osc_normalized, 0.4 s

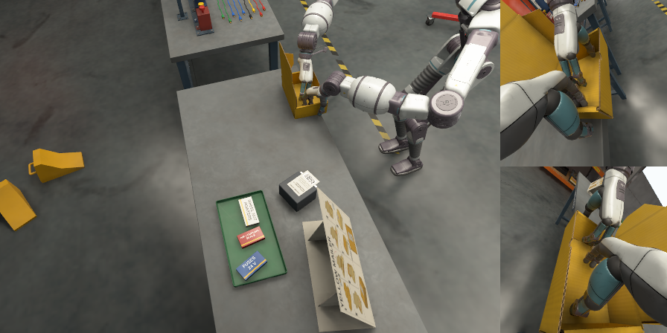R 751 -36 822, 12 -3 -99, 32 95 1, 102, tips 20 -3 153, 29 120 154, 6 118 154. L 746 123 835, 7 11 -99, -44 89 7, 46, tips 22 -23 153, 30 -83 154, 7 -96 155. Base. Camera 1248 1320 2149, -7 -58 -81, -97 22 -8

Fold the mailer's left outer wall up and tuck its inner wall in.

[0.000, 0.000, 0.000, 0.000, 0.000, 0.000, -0.65, 0.000, 0.000, 0.000, 0.000, 0.000, 0.000, 0.000, 0.000, 0.000, -0.021, 0.012, -0.018, -0.109, 0.053, -0.708, 0.25, 0.000, 0.000, 0.000, 0.000, 0.000, 0.000, 0.000, 0.000, 0.000, 0.000, 0.000, 0.000]
